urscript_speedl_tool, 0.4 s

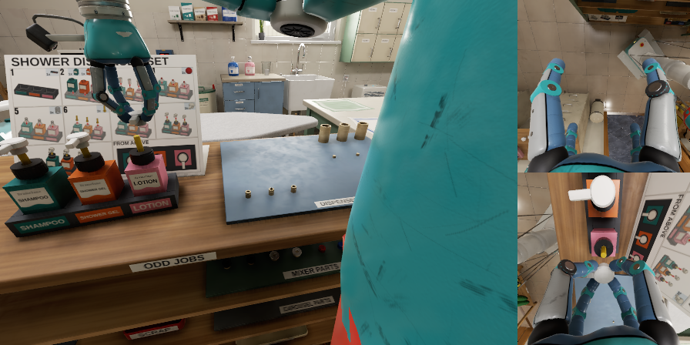R -205 93 350, 1 100 0, 48 -1 88, 25, tips 0 -20 123, 20 0 122, 0 18 123, -18 0 123. L -456 -46 -142, 0 100 0, 53 0 85, 126, tips 0 73 123, 73 0 123, 0 -73 123, -73 0 123. Base. Head -58 31. Camera 277, 0 52 86, 100 0 0

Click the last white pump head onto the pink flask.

speedl(in_tool([0.016, -0.021, 0.011, 0.01, 0.00, -0.02]), a=5) # right
rq_move(235) # right
set_thumb([0.000, 0.000, 0.000]) # right
set_index([0.000, -0.002, 0.000]) # right
set_middle([0.000, 0.000, 0.000]) # right
set_ring([0.000, -0.002, 0.000]) # right
speedl(in_tool([0.000, 0.000, 0.000, 0.00, 0.00, 0.00]), a=5) # left
rq_move(0) # left
set_thumb([0.000, 0.000, 0.000]) # left
set_index([0.000, 0.000, 0.000]) # left
set_middle([0.000, 0.000, 0.000]) # left
set_ring([0.000, 0.000, 0.000]) # left
set_base([0.000, 0.000, 0.000])
set_head([0.00, 0.00])
